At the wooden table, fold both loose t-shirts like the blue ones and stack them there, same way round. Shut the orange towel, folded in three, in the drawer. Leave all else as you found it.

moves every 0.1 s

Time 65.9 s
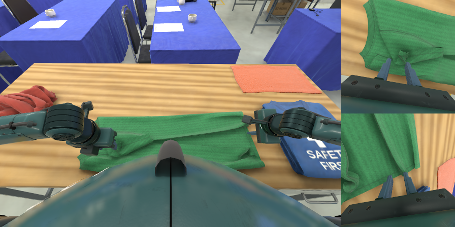C552 R579618329500588548500452588030e632546255 L445611304500598518600500500038e373550272 E500552

R508483493488500500500 L482482505495500500500
R510480494488500500500 L479481507494500500503
R511477494488500500500 L477480510495500500500
R511474495489500500506 L475480512495500500500
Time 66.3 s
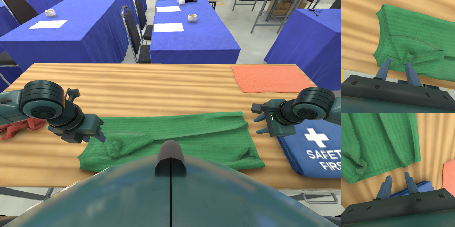C552 R583609326500595531500469595036e633542254 L436603307500599511600500500041e370544266 E500552

R513472496489501500500 L471479513495500500500
R514470497488501500503 L469478516495500500503
R516467499488500500500 L467478519495500500500
R515468500489500500500 L468479520495500500500
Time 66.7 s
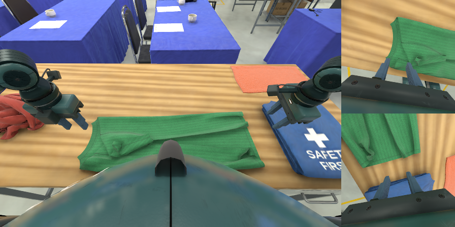C552 R589597325500599517500483599045e633540255 L424595313500600504600500500044e368540261 E500552

R509480500493500500500 L480487513
L494495505
R501500500
hold
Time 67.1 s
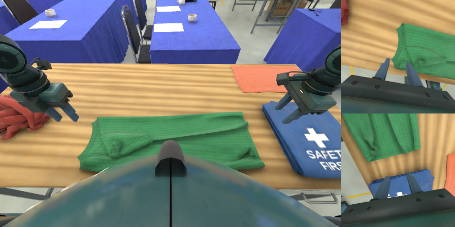C552 R592590325500600509500491600045e632540256 L417590318500600500600500500044e368539261 E500552

R500500500
B499504500
B498510500
B497518500
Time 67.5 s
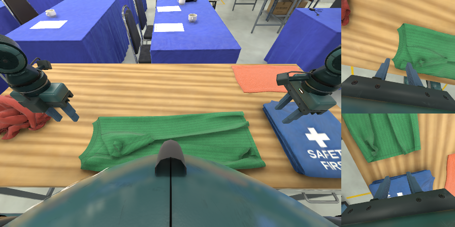C552 R592590325500600509500491600045e631540256 L417590318500600500600500500044e366539261 E500552

B496524500
B495528499
B495531499
B495533499
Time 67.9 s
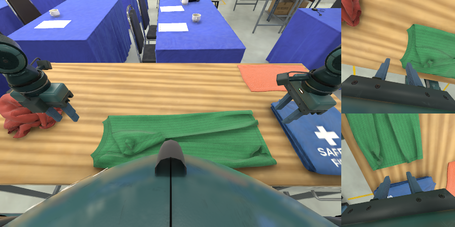C552 R592590325500600509500491600045e632540257 L417590318500600500600500500044e368539261 E500552

B495532500
B495530500
L500500500 B496526499
L500500500 B497521499
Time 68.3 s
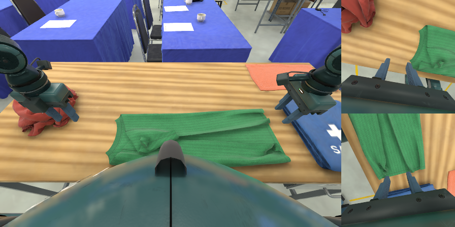C552 R592590325500600509500491600045e633540257 L417590318500600500600500500044e368539261 E500552

B498514500
B499507500
hold
hold
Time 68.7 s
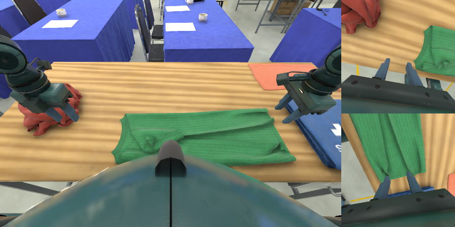C552 R592590325500600509500491600045e633540256 L417590318500600500600500500044e368539261 E500552

hold
hold
R496500500500501500500 L500500502
R477500499500507500500 L501500510
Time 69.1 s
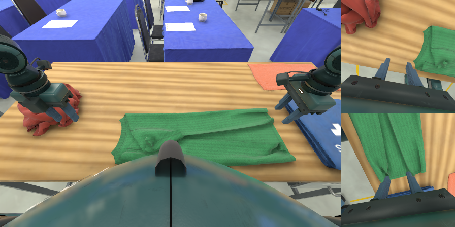C552 R591590325500600509501491600045e632540257 L417590318500600500600500500044e368539261 E500552

R457500498500514500500 L502500519
R448500498499517500500 L503501523
R447500497499518500500 L505501522
R448501496500518500500 L506501521
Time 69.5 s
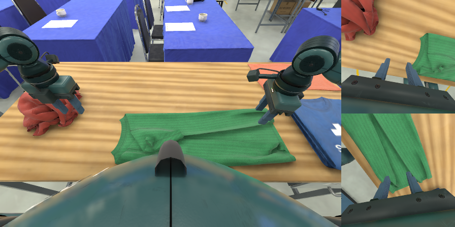C552 R573590324501600507521493598045e627545271 L418590326500600500600500500044e371541269 E500552

R449501495500517501500e476509540 L506501520
R450501495500517501500e474506539 L506502520
R451500495499518501500e471507538 L507502519
R451500495499518501500e466510537 L508503517
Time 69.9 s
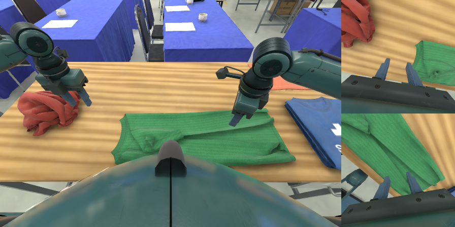C552 R548590321502600506548494587045e616548289 L421591336500600500600500500044e375543277 E500552

R452501494500518501500e465507534 L509503516
R453502493500518501500e464496532 L509504515
R453501493499517501500e464490530 L509504514
R454501493499517501500e460495527 L510504513
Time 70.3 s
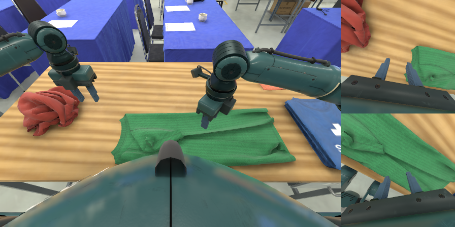C552 R527591318502600503570496571045e599548303 L425593342500600500600500500044e379544283 E500552

R454502493500518501500e459500523 L511504512
R455502493500518501500e461494520 L511504510
R456502492500517501497e461493517 L511505509500500500497
R457502492500517501500e459497514 L511506507500500500497
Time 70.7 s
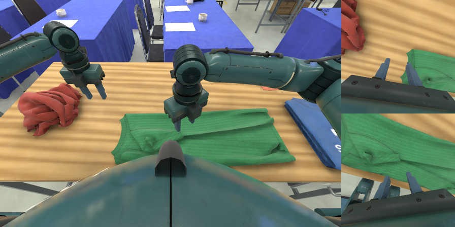C552 R509592315502600502585497553045e581546313 L429595347500600500600500500044e383545289 E500552

R457502492500517502500 L512506506
R457502492500517502500 L512506505
R458503491500516501500 L512507503
R459508490500513501500 L513510502
